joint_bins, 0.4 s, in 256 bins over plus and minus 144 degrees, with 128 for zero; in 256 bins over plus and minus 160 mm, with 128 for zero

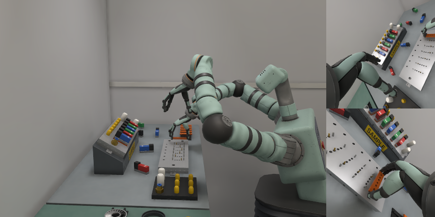R joints 125 52 -92 98 -120 70 -139, 602 -26 59, 0 -1 -100, 94 35 0, 63, tips 13 3 105, 17 78 106, 3 79 106. L joints 118 83 -48 106 138 -129 98, 504 248 266, 0 0 -100, -100 0 0, 81, tips 13 10 103, 18 -89 104, 3 -90 105. Torso joints 121. Base. Camera 52 1368 549, 41 -89 -22, -91 -42 0

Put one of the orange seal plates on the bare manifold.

128 126 128 128 127 128 130 153 128 128 128 128 128 128 128 128 128 128 128 128 128 128 128 128 255 128 128 128 128 128 128 128 128 128 128 128 128 128
